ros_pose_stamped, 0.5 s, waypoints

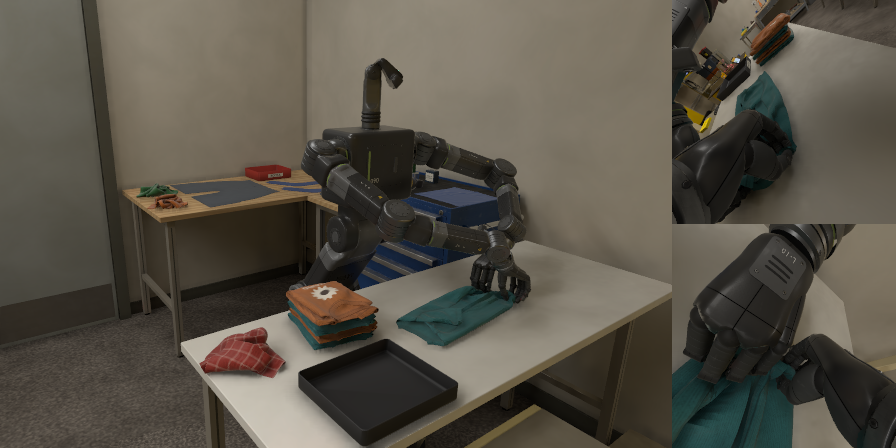R 467 188 814, 0 0 -100, 6 100 0, 2, tips 16 44 120, 20 60 124, 4 61 124, -13 60 122, -28 62 110. L 365 182 815, 1 -11 -99, -3 99 -11, 1, tips 16 -43 120, 21 -59 123, 4 -59 122, -13 -59 122, -27 -62 109. Base. Camera 1302 -1110 1482, -77 57 -29, 59 80 2
right_pose: {position: {x: 0.4671, y: 0.1880, z: 0.8140}, orientation: {x: -0.028, y: -1.000, z: -0.001, w: 0.001}}
right_gripper: {position: 0.0019}
right_thumb: {thumb_x: 0.0160, thumb_y: 0.0436, thumb_z: 0.1200}
right_index: {index_x: 0.0203, index_y: 0.0600, index_z: 0.1236}
right_middle: {middle_x: 0.0038, middle_y: 0.0609, middle_z: 0.1237}
right_ring: {ring_x: -0.0128, ring_y: 0.0599, ring_z: 0.1221}
right_little: {little_x: -0.0280, little_y: 0.0617, little_z: 0.1095}
left_pose: {position: {x: 0.3652, y: 0.1822, z: 0.8149}, orientation: {x: -0.017, y: 0.998, z: -0.054, w: 0.004}}
left_gripper: {position: 0.0007}
left_thumb: {thumb_x: 0.0164, thumb_y: -0.0433, thumb_z: 0.1203}
left_index: {index_x: 0.0210, index_y: -0.0587, index_z: 0.1235}
left_middle: {middle_x: 0.0042, middle_y: -0.0594, middle_z: 0.1223}
left_ring: {ring_x: -0.0128, ring_y: -0.0593, ring_z: 0.1215}
left_little: {little_x: -0.0274, little_y: -0.0615, little_z: 0.1094}
base: {forward: 0.0000, left: 0.0000, turn_left: 0.000}

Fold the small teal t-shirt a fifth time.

right_pose: {position: {x: 0.4673, y: 0.1846, z: 0.8121}, orientation: {x: -0.028, y: -1.000, z: 0.000, w: 0.001}}
right_gripper: {position: 0.0000}
right_thumb: {thumb_x: 0.0171, thumb_y: 0.0508, thumb_z: 0.1175}
right_index: {index_x: 0.0205, index_y: 0.0518, index_z: 0.1219}
right_middle: {middle_x: 0.0047, middle_y: 0.0560, middle_z: 0.1230}
right_ring: {ring_x: -0.0128, ring_y: 0.0567, ring_z: 0.1214}
right_little: {little_x: -0.0273, little_y: 0.0584, little_z: 0.1095}
left_pose: {position: {x: 0.3643, y: 0.1793, z: 0.8113}, orientation: {x: -0.017, y: 0.999, z: -0.051, w: 0.002}}
left_gripper: {position: 0.0000}
left_thumb: {thumb_x: 0.0174, thumb_y: -0.0522, thumb_z: 0.1179}
left_index: {index_x: 0.0207, index_y: -0.0516, index_z: 0.1219}
left_middle: {middle_x: 0.0042, middle_y: -0.0580, middle_z: 0.1233}
left_ring: {ring_x: -0.0128, ring_y: -0.0579, ring_z: 0.1214}
left_little: {little_x: -0.0274, little_y: -0.0593, little_z: 0.1094}
